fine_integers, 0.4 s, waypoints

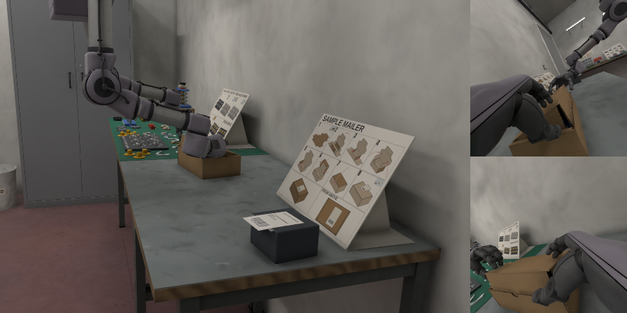R 399 -84 112, 8 89 -44, 98 2 22, 75, tips 15 2 125, 24 91 125, 5 94 125, -11 41 66, -27 37 60. L 393 122 115, -5 -66 -75, -27 73 -63, 45, tips 15 -17 124, 23 -77 125, 5 -77 125, -11 -40 66, -27 -37 59. Base. Camera -159 -1442 420, 43 87 -23, 90 -44 3
39922,-8441,11167,-14610,-17083,-11353,7492,1507,239,12452,2449,9067,12541,500,9394,12508,-1135,4055,6597,-2698,3730,5953,39345,12186,11532,3496,-27857,10438,4495,1528,-1690,12425,2318,-7679,12548,500,-7691,12529,-1131,-4017,6600,-2699,-3734,5911,0,0,0

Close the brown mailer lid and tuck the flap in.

39390,-8657,10820,-14925,-16306,-9570,7282,1472,225,12451,2468,9111,12537,500,8902,12509,-1139,4055,6521,-2699,3729,5961,38899,12203,9140,2019,-28765,10816,4462,1541,-1707,12426,2309,-7683,12549,500,-7698,12526,-1142,-4032,6553,-2727,-3728,5919,-4,-21,-1
